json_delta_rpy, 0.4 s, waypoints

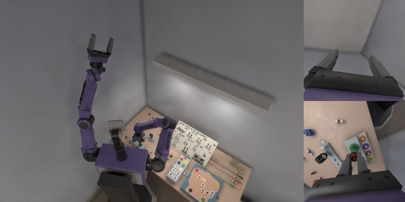R 385 -30 123, 0 0 -100, -72 69 0, 20. L 341 89 1160, 36 -32 87, 69 -54 -48, 94. Base. Camera -432 -293 1577, 67 12 -73, 16 -99 -1

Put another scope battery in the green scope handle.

{"right": {"position": {"x": 0.0, "y": -0.2, "z": -8.6}, "rotation": {"roll": 0.1, "pitch": -0.2, "yaw": 0.0}, "grip": 0.00}, "left": {"position": {"x": -0.5, "y": 0.5, "z": 0.5}}}
